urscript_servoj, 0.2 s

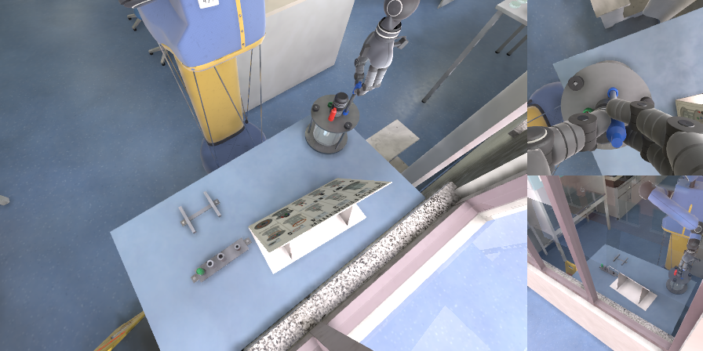R joints 122 -4 -111 99 -62 28 -143, 626 248 317, -1 0 -100, 93 -38 -1, 2, tips 0 -16 176, 15 0 174, -15 17 178. Torso joints 795. Base. Camera 962 -373 922, -35 24 -90, 55 83 0
servoj([2.1355, -0.0729, -1.9325, 1.7314, -1.0766, 0.4951, -2.5015])
rq_move(251)
set_thumb([0.000, -0.016, 0.176])
set_index([0.015, 0.000, 0.174])
set_middle([-0.015, 0.017, 0.178])
set_torso([0.795])
set_base([0.000, 0.000, 0.0000])

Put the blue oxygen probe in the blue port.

servoj([2.1191, -0.0793, -1.9383, 1.7366, -1.0700, 0.4753, -2.4919])
rq_move(255)
set_thumb([0.000, -0.007, 0.172])
set_middle([-0.015, 0.000, 0.171])
set_base([0.000, 0.000, -0.0001])
